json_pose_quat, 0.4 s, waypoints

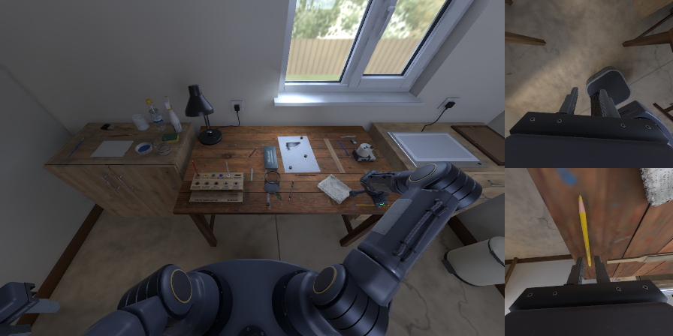R 453 -624 30, -1 -57 -82, 100 -1 0, 21. L 33 471 283, 0 0 -100, 76 -65 0, 40. Base. Head 0 50. Camera 49 -1 780, 64 0 -77, 0 -100 0
{"right": {"position": [0.453, -0.624, 0.030], "rotation": [0.210, 0.679, 0.670, -0.215], "gripper": 0.021}, "left": {"position": [0.033, 0.471, 0.283], "rotation": [0.000, -0.907, -0.420, 0.000], "gripper": 0.040}, "base": [0.000, 0.000, 0.000], "head": [0.000, 0.871]}

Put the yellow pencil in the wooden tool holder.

{"right": {"position": [0.453, -0.633, 0.015], "rotation": [0.210, 0.679, 0.670, -0.214], "gripper": 0.020}, "left": {"position": [0.032, 0.471, 0.283]}}
